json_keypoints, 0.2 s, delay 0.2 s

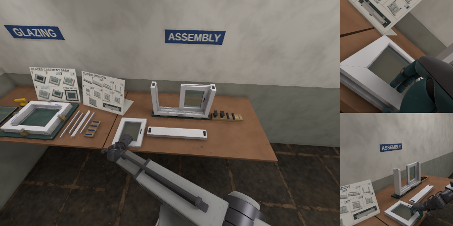R 482 523 26, 23 1 -97, 97 2 23, 37, tips 15 19 122, 24 71 123, 6 71 123, -9 31 78, -18 33 70. Base. Head 5 48. Camera 32 180 873, 67 6 -74, 9 -100 0
{"arm": {"points": [453.7, 521.5, 142.7, 453.8, 522.6, 19.4, 509.4, 523.7, 32.6], "thumb": [15.0, 18.9, 122.0], "index": [23.5, 70.9, 123.1], "middle": [6.4, 71.1, 122.8], "ring": [-8.5, 31.4, 78.3], "little": [-18.3, 32.6, 70.1]}, "base": [0.0, 0.0, 0.000], "head": [0.085, 0.838]}

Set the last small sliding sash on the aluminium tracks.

{"arm": {"points": [453.7, 521.5, 142.7, 463.6, 522.8, 21.7, 499.5, 523.6, 30.3], "thumb": [16.0, 34.3, 118.3], "index": [22.8, 60.3, 121.4], "middle": [6.4, 61.7, 120.1], "ring": [-8.5, 30.3, 76.3], "little": [-17.3, 31.6, 69.1]}, "base": [-0.2, -0.2, 0.000]}
